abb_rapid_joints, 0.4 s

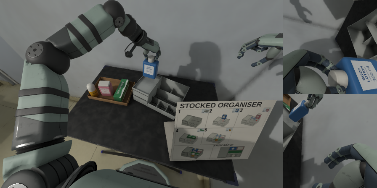R joints 161 43 23 83 18 -49 -77, 556 -291 1091, 24 7 -97, 61 77 21, 40, tips 12 13 105, 20 66 106, 6 65 105, -8 34 55. L joints 117 26 85 70 58 -24 -118, 615 75 1007, 38 5 -92, -19 98 -3, 26, tips 13 -19 105, 20 -57 106, 6 -57 105, -8 -36 47. Torso joints 595. Base. Head 13 51. Camera 129 16 1322, 61 14 -78, 22 -97 0
T_ROB_R: MoveAbsJ [161.1,43.2,22.9,82.9,18.3,-48.6,-76.7], vmax, fine, tool0;
T_ROB_R: g_MoveTo 40.1;
T_ROB_R: Set_thumb [12.0,12.9,104.7];
T_ROB_R: Set_index [20.1,65.7,105.7];
T_ROB_R: Set_middle [5.6,65.5,105.3];
T_ROB_R: Set_ring [-8.3,33.7,55.1];
T_ROB_L: MoveAbsJ [117.5,26.1,84.7,69.7,58.4,-23.6,-118.3], vmax, fine, tool0;
T_ROB_L: g_MoveTo 26.1;
T_ROB_L: Set_thumb [12.9,-18.6,104.6];
T_ROB_L: Set_index [20.4,-57.3,105.6];
T_ROB_L: Set_middle [5.8,-57.2,105.4];
T_ROB_L: Set_ring [-8.4,-35.7,47.3];
Set_torso [594.9];
Set_base [0.0,0.0,0.0];
Set_head [12.9,51.3];

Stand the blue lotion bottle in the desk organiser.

T_ROB_R: MoveAbsJ [161.2,43.3,22.8,83.0,18.3,-48.5,-76.8], vmax, fine, tool0;
T_ROB_R: g_MoveTo 40.6;
T_ROB_R: Set_thumb [12.1,12.4,104.6];
T_ROB_R: Set_index [20.0,66.4,105.6];
T_ROB_R: Set_middle [5.5,65.4,105.2];
T_ROB_R: Set_ring [-8.3,33.7,55.2];
T_ROB_L: MoveAbsJ [116.1,12.1,84.2,57.6,56.2,-28.4,-121.8], vmax, fine, tool0;
T_ROB_L: g_MoveTo 11.5;
T_ROB_L: Set_thumb [15.8,-49.4,93.5];
T_ROB_L: Set_index [17.8,-40.8,100.4];
T_ROB_L: Set_middle [4.8,-41.8,99.0];
T_ROB_L: Set_ring [-8.4,-35.3,47.2];
Set_base [0.0,-0.1,0.0];
